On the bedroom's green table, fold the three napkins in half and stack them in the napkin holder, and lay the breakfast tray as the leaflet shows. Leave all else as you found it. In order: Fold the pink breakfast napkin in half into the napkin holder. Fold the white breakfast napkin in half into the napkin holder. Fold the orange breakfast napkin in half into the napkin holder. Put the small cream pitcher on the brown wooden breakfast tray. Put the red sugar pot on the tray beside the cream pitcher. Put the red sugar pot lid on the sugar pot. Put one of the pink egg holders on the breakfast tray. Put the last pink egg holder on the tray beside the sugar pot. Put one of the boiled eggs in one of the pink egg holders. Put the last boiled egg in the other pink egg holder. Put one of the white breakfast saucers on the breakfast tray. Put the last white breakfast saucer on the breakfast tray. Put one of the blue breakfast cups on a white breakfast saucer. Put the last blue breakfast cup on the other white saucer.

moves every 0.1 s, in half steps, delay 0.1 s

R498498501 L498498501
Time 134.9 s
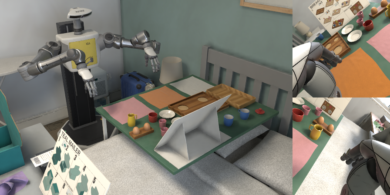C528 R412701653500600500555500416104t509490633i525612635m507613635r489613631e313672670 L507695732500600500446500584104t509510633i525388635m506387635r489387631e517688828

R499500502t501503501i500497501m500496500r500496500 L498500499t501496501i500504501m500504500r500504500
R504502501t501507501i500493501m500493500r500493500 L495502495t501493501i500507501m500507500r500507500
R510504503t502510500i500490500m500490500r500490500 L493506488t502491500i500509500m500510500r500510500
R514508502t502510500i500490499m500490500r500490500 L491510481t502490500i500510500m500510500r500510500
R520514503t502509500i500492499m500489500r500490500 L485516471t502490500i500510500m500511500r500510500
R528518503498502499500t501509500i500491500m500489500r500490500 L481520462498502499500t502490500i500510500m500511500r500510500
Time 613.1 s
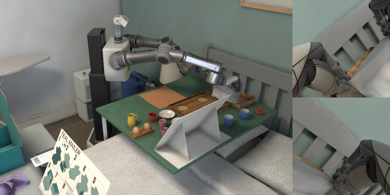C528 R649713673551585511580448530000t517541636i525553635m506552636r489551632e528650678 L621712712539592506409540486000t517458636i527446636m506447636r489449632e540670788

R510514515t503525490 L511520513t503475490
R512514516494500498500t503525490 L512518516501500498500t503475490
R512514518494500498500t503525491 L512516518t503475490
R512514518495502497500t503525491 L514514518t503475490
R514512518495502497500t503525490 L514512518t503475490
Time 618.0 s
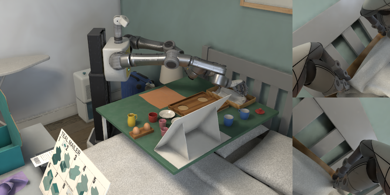C528 R667729689555583490579452537000t517541635i525553635m506552636r489551632e542667699 L639729727539592505409539488000t517458636i527446636m506447636r489449632e546681796

R512514511495500497500t503525490 L511512513499498504500t503475490
R512514511495502497500t503525490 L513514512499500504500t503475490
R511516513494502498500t503525490 L512514511499500504500t503475490
R509516513492502498500t503525490 L509516513t503475490
R505518514493502496500t503525490 L505518514499500502500t503475490
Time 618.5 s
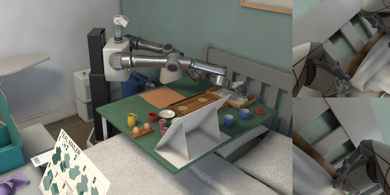C528 R672734691556582486579453539000t517541635i525553635m506552636r489551632e545678706 L644733729535593505408536487000t517458636i527446636m506447636r489449632e543686792

R499516510495502497500t503525490 L501518513t503475490e491516487
R497514510t503525490 L499512510t503475490e491510487
R494508507496500499500t503525490 L498506508500502500500t503475490
R494504507t503525490 L496504507499500502500t503475490
R493500502t503525490 Lt503475490
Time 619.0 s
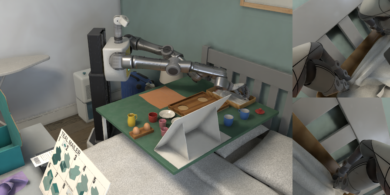C528 R674738693557581482579454540000t517541635i525553635m506552636r489551632e545685710 L645738730534594505407535487000t517458636i527446636m506447636r489449632e542688790

Rt503525490 L492500506t503475490
Rt503525490 Lt503475490
Rt503525490 L494498507t503475490
Rt503525490 Lt503475490
Rt503525490 Lt503475490
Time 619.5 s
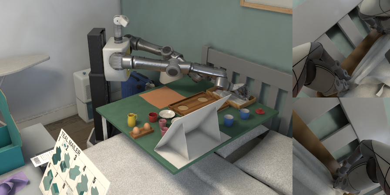C528 R674738693557580482579454540000t517541635i525553635m506552636r489551632e545686711 L645738730534594504407534487000t517458636i527446636m506447636r489449632e542688790

Rt503525490 Lt503475490
Rt502520492i497491496m500497497r500502500 Lt502480492i496509496m500505497r500497500
R489496503t501508496i499501499m500505498r499508500 Lt501493496i498498500m500497498r500492500
Rt500497499i500510501m501512500r500511500 L492496506t499504499i499492500m500490500r500487500
Rt499495499i500512500m500512500 Lt499507500i499488501m500490500r500489500
Rt499494500i500512499r500507500 Lt498509500i498491498m500492500
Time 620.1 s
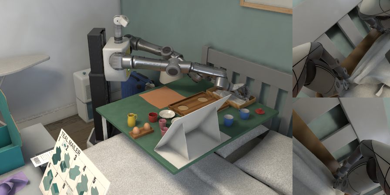C528 R674738693557580482579453540002t517541634i525558636m506560635r489560631e545685710 L645738730534594505407534487001t517458634i526441636m506440635r489439631e542688790

Ri500506499 Lt499505500i499497499m500497500
Rt500499500i500501500
Rt500499500i500500501m500502500r500502500 Lt500502500i500499500m500498500r500498500
Rt499497500i500503500m500504500r500504500 L493498504t499504500i500497500m500496500r500496500
Ri500503500
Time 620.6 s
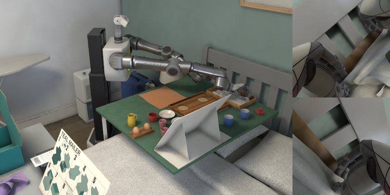C528 R674738693557580482579454540016t516535634i525567636m506567635r489567631e545685710 L645738730534594505407534487016t516465634i525433635m507433635r489433631e542688790

Lm500498500
R489496503t500498500r500501500 Lt500502500i500498500m500499500r500498500
Ri500501500m500501500r500501500 L492496506t500502500m500499500
R489494501t500498500 Lt499503500
R489490501t500498500i500502500m500502500r500502500 L493490504t499503501i500499501m500499500r500499500
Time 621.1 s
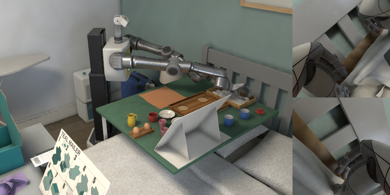C528 R673738693557580482579454541021t516533634i525569635m506569635r489570631e545683709 L645738730534594505407534487022t515468634i525430635m507430635r489430632e542688791

R489484501t500498500 L493486504m500499500
R489482501 L493482504t500501500
R489480503 L492482506t500499500
R489482503 L492484506
R489482501 L493482504t500499500
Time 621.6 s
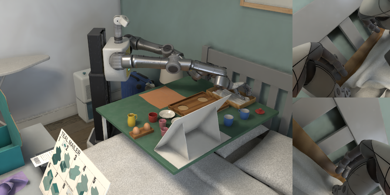C528 R673735693557580482579453540024t515531634i525571636m506571635r489571631e545677707 L645734730534594505407534487024t515470635i525430636m507429635r489429632e543685792

R486472496504500501500 L489478503
R479462492508500502500 L484472504501500498500
R476454490510500503500 L482468506501500496500
R474456489510498503500 L480468505
R476456488510498503500 L481470503501500498500
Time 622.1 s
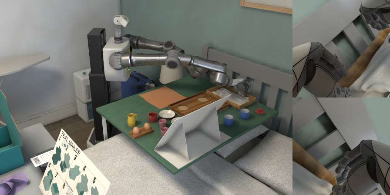C528 R669726691556582487579452538024t515531634i525571636m506571635r489571631e542666701 L642727730536593505408536487024t515469634i525430636m507429635r489429632e546678797

R477456486510498503500 L482472504501498498500
R475458479512498503500 L485476500501498498500e495484495
R473456470512498501500 L489482501500498500500
R470456465511498499500 L490490499500498500500
R472456464511498499500 L490492499500496500500
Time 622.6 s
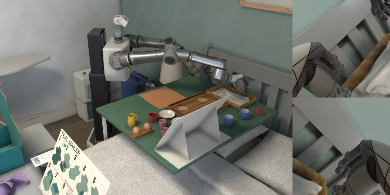C528 R663714684555583496579449534024t515531634i525571636m506571635r489571631e537655692 L639723729537593506408538485024t515469634i525430636m507429635r489429632e547672798

R472458464513498499500e481492462 L490490499500496500500
R472458464513498499500 L489488501500496500500
R472456464511498499500 L491492502
R474456466511498499500
R481470478509498498500
